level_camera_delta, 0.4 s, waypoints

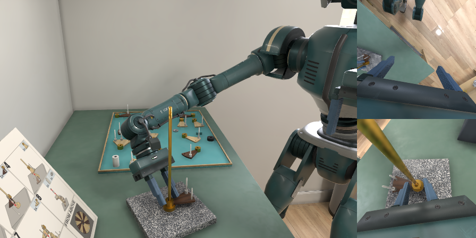R -18 452 581, 47 74 -48, -72 0 -70, 35. L 352 212 452, 0 100 0, 63 0 -78, 110. Base. Camera 504, 1 37 93, 100 -2 0

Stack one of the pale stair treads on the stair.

R454432597506542504500 L500500500 B500500500
